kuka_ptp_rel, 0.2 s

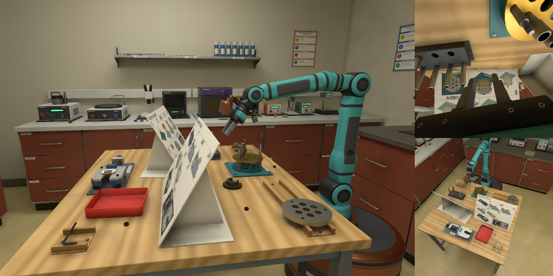R joints -18 -7 107 1 44 -7, 677 207 1006, 56 20 -80, -40 91 -5, 33. Base. Camera 587 1414 1262, 15 -96 -23, -99 -15 0

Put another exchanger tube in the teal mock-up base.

PTP_REL {A1 -1.03, A2 1.06, A3 0.47, A4 -14.82, A5 -3.67, A6 20.25}
